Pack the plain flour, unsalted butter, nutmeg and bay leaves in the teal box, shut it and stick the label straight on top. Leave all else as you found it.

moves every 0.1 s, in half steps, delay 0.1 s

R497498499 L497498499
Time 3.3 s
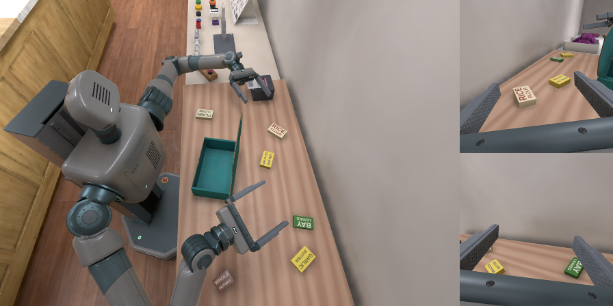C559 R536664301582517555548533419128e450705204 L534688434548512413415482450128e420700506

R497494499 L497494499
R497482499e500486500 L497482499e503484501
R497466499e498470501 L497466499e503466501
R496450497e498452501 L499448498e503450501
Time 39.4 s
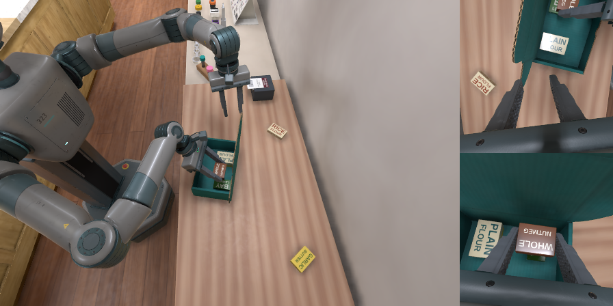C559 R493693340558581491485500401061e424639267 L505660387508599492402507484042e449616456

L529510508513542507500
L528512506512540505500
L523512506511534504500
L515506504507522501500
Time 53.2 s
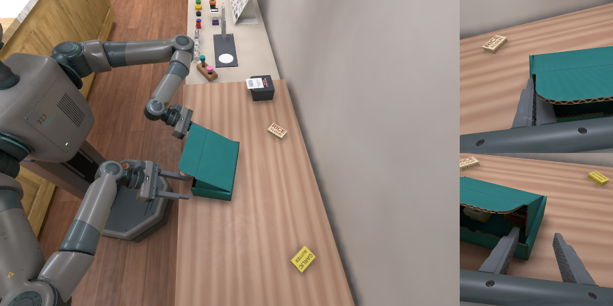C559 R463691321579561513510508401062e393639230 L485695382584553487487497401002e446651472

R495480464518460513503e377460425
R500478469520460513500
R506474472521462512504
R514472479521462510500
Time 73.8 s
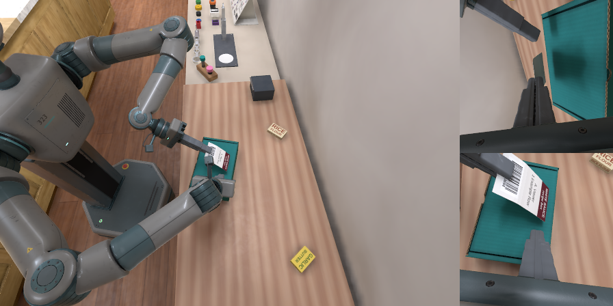C559 R493689333512582556599496485000e413632250 L482678354584553485448585510000e451615440

R501504520 L491546504
R503510537 L482548504
R503518559 L474546506
R504520574500502500500 L472546507
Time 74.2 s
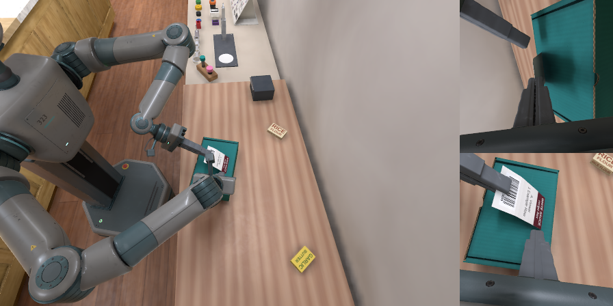C559 R494690337512582556599496485000e414632251 L481685354584553486448585509000e452620439

R505524580500502500500 L476544505e504530487
R505526576 L482542504
R504526556500502500500 L486536503
R501526538 L487530502
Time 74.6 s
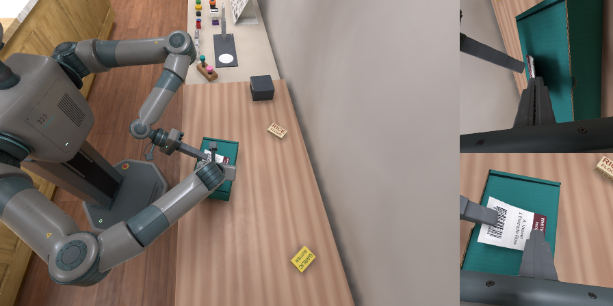C559 R495696351512582556599497484000e420635260 L477694355584553486448585509000e453627436

R502526521 L490518503
R500524513 L494506501
R499514507
hold
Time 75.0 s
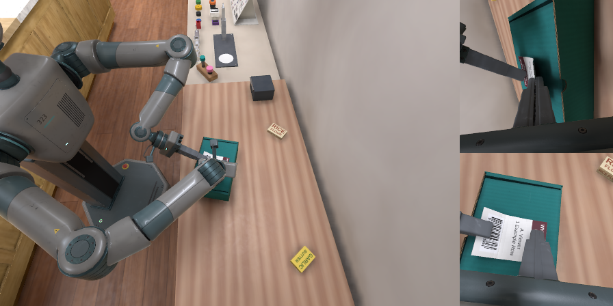C559 R495698353512582556599497483000e421636262 L476696355584553486448585509000e453629435

hold
L501498502500500500500
hold
hold
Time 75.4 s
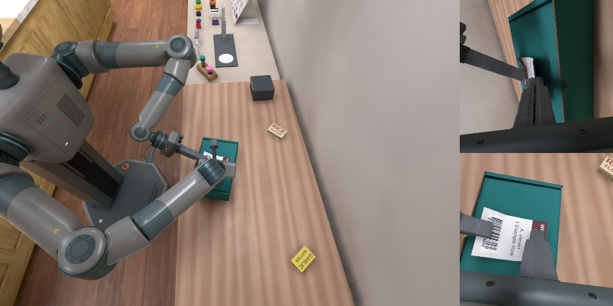C559 R495699353512582556599497483000e421636262 L476696355584552486448585509000e453629435

hold
L499500503500500500512
hold
hold
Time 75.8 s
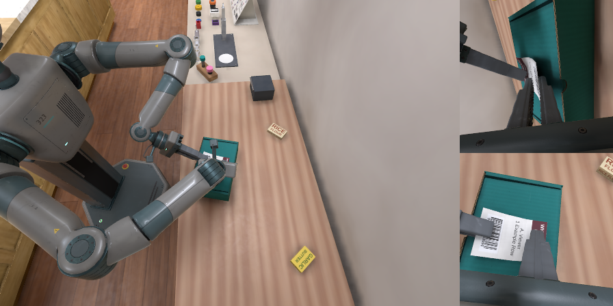C559 R495699353512582556599497483000e421636262 L476696355584552486448585509012e453629436

hold
L493494504
L479484506
L469472513499502503513
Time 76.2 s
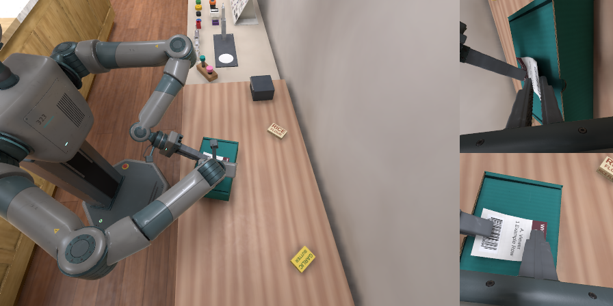C559 R495699353512582556599497483000e421636262 L475696356584552486448585509012e453629435

L471466530499502507500
L481464552502500513520
L492462578504498516500
R497506508 L498460595504500521520e477446619
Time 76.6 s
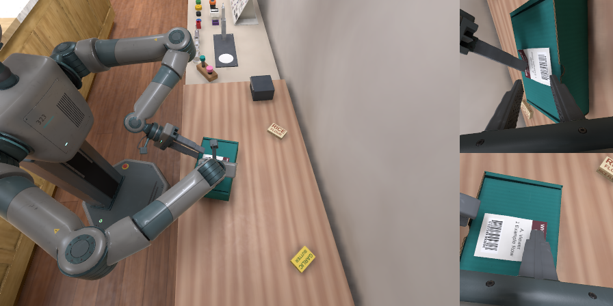C559 R495699353512582556599497483000e421636262 L471690363581558486443582510046e452623444

R493494508 L501458605503500523500
R479484511501500502515 L499458601503500523510
R457480513502500504500 L497464584503500519500
R440482510500500504518 L496472558503500514500
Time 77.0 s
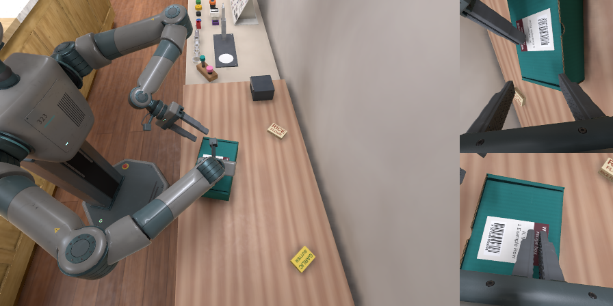C559 R492697355511582556599498483015e420635261 L471683381572568487433573511077e446614467

R431494510501500506500
R439508508 L498494510
R458522505
R477524503
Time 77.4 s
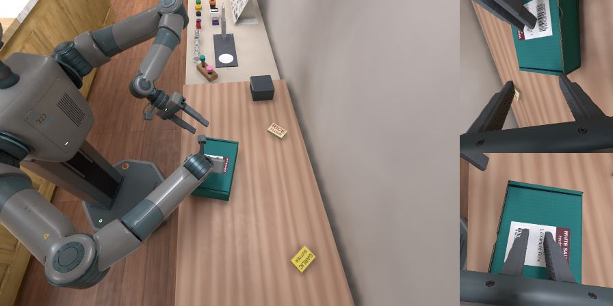C559 R483697356510582556599500483026e418634257 L471681384570571487430571512077e444613472

R489516501
R494508501
hold
R494508501498500496500
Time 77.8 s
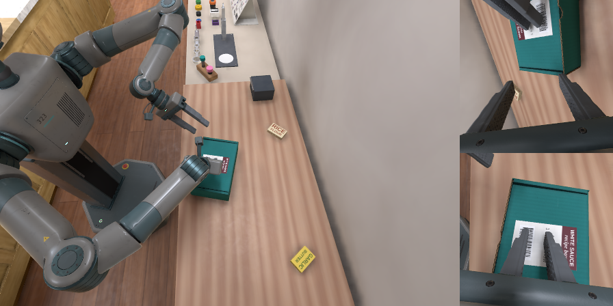C559 R481699357510582557599500483027e417635256 L471681384570571488430571512077e444613472

R494508501498500492500
R494508501497500490500
hold
R496508500496498497500
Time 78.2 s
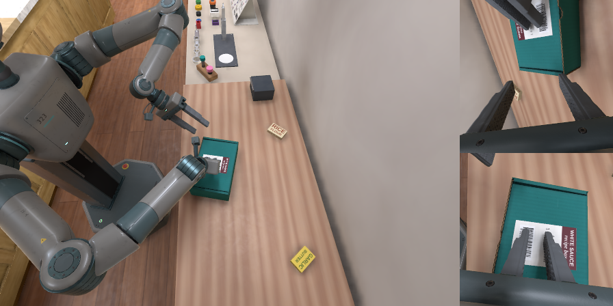C559 R481699357515581556598494483026e416634255 L471681384570571488430571512077e444613472

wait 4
L497498499
L499498498
hold
hold
hold
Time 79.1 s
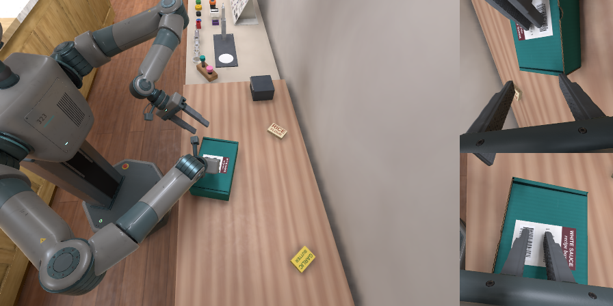C559 R481699357515582556598494483026e416634255 L471681384570571488430571512077e444613472

R496488500498500501503
R496466496498500501514
R494442479500500500500
R493428454500500500521e478464473
R490428427501500502500
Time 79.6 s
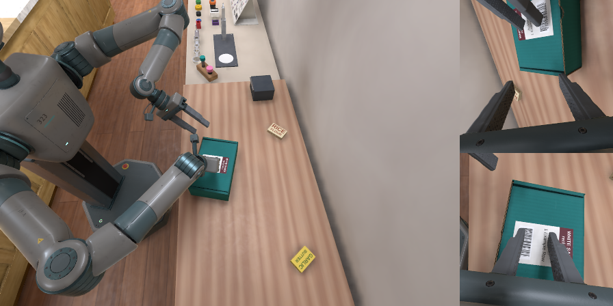C559 R481695356515582556598494483040e416632254 L472681384570571488430571512077e444613472

R491430406501500502520
R491434397502500504500
R491438397500500504509
R492448417
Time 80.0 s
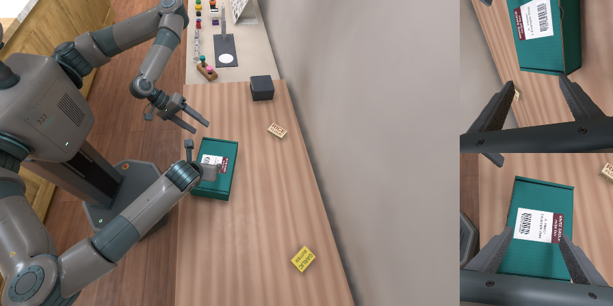C559 R479681338514582556598495483091e406626243 L471681384570571488430571512077e444613472

R494460438
R495476467
hold
hold
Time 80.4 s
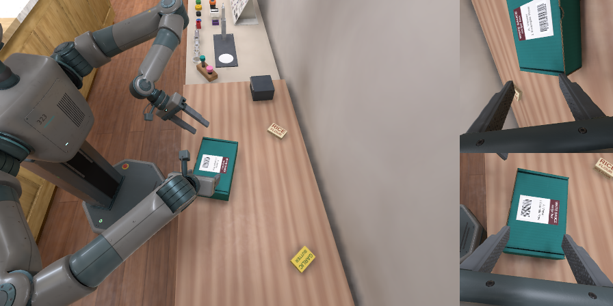C559 R479675328513582556598496483090e402625239 L471681384570571488430571512077e444613472

hold
hold
hold
hold
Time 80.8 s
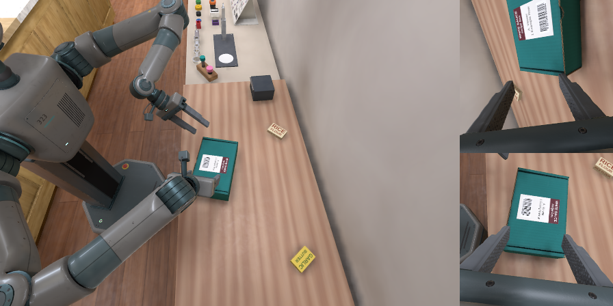C559 R479675328513582556598497483090e402625239 L471681384570571488430571512077e444613472

hold
hold
hold
hold
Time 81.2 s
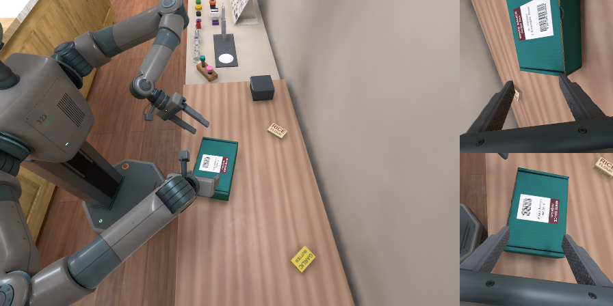C559 R479675328513582556598496483090e402625239 L471681384570571488430571512077e444613472

done
